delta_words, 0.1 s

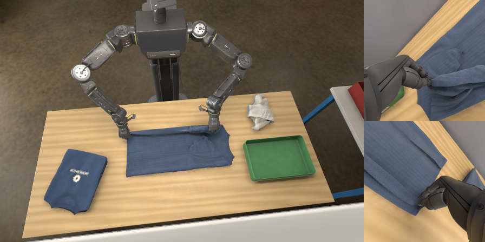R -334 1270 520, -3 96 27, 10 27 -96, 0, tips 13 34 105, 19 43 106, 5 43 105, -11 38 102, -23 40 92. L 189 1183 524, -1 99 10, -10 -10 99, 0, tips 12 -32 105, 18 -43 106, 3 -39 106, -11 -38 103, -23 -40 91. Base. Camera 1320, 1 90 44, 100 -1 0

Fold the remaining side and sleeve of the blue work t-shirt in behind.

R right 1 down 5 near 7 tipaway 2 open 1t506539475i496476486m499489493r500501500l500501500 L right 3 down 21 near 27 tipaway 1t506460475i497524487m502512493r500499500l500499501
